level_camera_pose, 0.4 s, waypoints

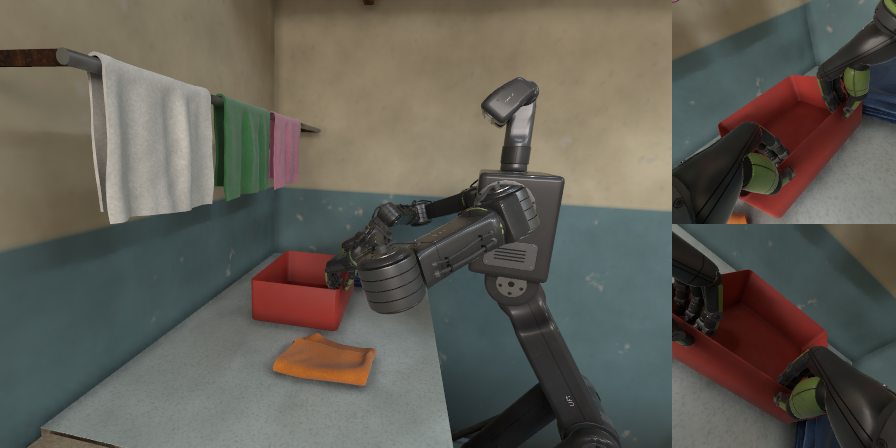R 64 377 1059, -6 100 -2, -98 -5 20, 0, tips 15 38 124, 22 51 125, 4 52 125, -13 51 122, -27 52 109. L 36 377 914, 5 95 30, 83 13 -55, 0, tips 16 -39 124, 21 -55 125, 5 -49 124, -13 -47 122, -28 -49 109. Base. Camera 487, 1 21 98, 100 -4 0
R516594515494600498402495520000t500500500i500500500m500500500r500500500l500500500 L509594478505595530583513445000t500500500i500500500m500500500r500500500l500500500 B500500500

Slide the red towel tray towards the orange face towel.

R516594514494600498402494520000t504520492i499494498m500497499r501496498l500499500 L509594479505595530582513445000t501483493i499514494m500504498 B441489500
